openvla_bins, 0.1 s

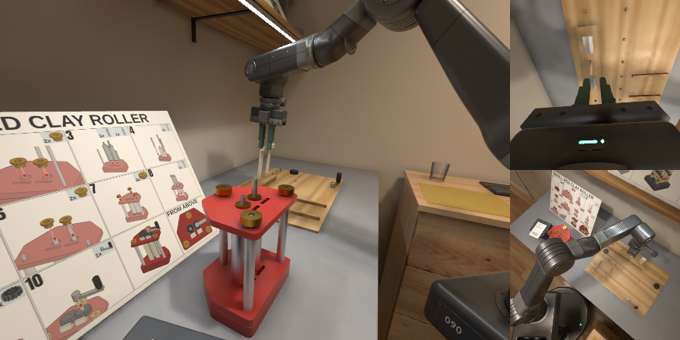R 35 -83 780, -10 95 30, 88 22 -42, 18. Base. Camera 291, 4 -96 -28

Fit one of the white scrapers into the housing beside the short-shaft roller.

128 128 128 128 128 128 5 128 128 128
